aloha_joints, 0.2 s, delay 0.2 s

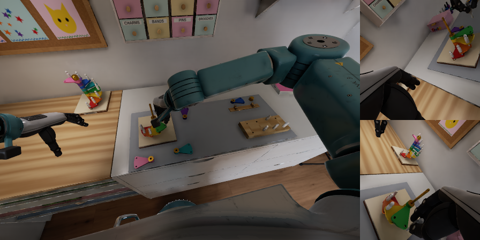R joints 99 27 -98 123 53 -75 80, 428 -18 171, 0 -1 -100, 92 39 -1, 4, tips 16 38 124, 24 55 125, 6 58 125. L joints 66 84 -64 130 71 -55 25, 416 304 171, 0 0 -100, -91 42 0, 96, tips 15 12 123, 21 -106 124, 4 -106 125. Torso joints 339. Base. Head -12 52. Camera 131 -15 537, 60 -13 -79, -21 -98 0
[1.159, 1.471, -1.115, 2.272, 1.237, -0.966, 0.440, 1.00, 0.015, 0.012, 0.123, 0.021, -0.106, 0.124, 0.004, -0.106, 0.125, 1.729, 0.464, -1.704, 2.141, 0.920, -1.301, 1.396, 0.04, 0.016, 0.038, 0.124, 0.024, 0.055, 0.125, 0.006, 0.058, 0.125, 0.339, 0.000, 0.000, 0.000, -0.209, 0.906]

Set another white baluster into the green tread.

[1.160, 1.471, -1.114, 2.273, 1.238, -0.966, 0.439, 1.00, 0.015, 0.012, 0.123, 0.021, -0.106, 0.124, 0.004, -0.106, 0.125, 1.682, 0.355, -1.710, 2.039, 0.881, -1.280, 1.388, 0.00, 0.016, 0.041, 0.123, 0.023, 0.054, 0.125, 0.006, 0.057, 0.125, 0.338, 0.000, 0.000, 0.000, -0.208, 0.905]
